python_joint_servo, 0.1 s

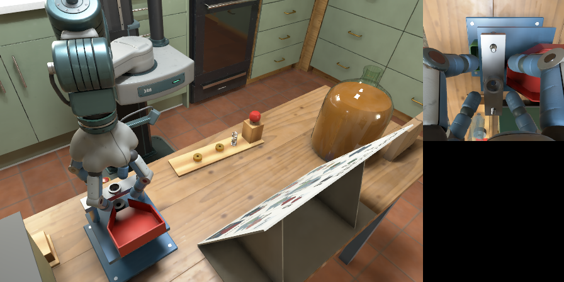R joints 66 -49 30 85 2 65 28, 533 -286 892, 0 -1 -100, 69 -72 1, 59, tips 0 -39 157, 39 0 157, 0 39 157, -39 0 157. Torso joints 517. Base. Camera 930 -387 1354, -57 49 -66, 62 78 5
arm.servo_j([1.160, -0.859, 0.532, 1.482, 0.027, 1.131, 0.486])
arm.gripper.move(0.059)
arm.move_thumb(0.000, -0.039, 0.157)
arm.move_index(0.039, 0.000, 0.157)
arm.move_middle(0.000, 0.039, 0.157)
arm.move_ring(-0.039, 0.000, 0.157)
torso.move(0.517)
base.move(0.000, 0.000, 0.000)

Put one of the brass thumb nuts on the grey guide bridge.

arm.servo_j([1.153, -0.858, 0.487, 1.476, 0.034, 1.172, 0.475])
arm.gripper.move(0.060)
arm.move_index(0.039, 0.000, 0.158)
arm.move_middle(0.000, 0.039, 0.158)
arm.move_ring(-0.039, 0.000, 0.158)
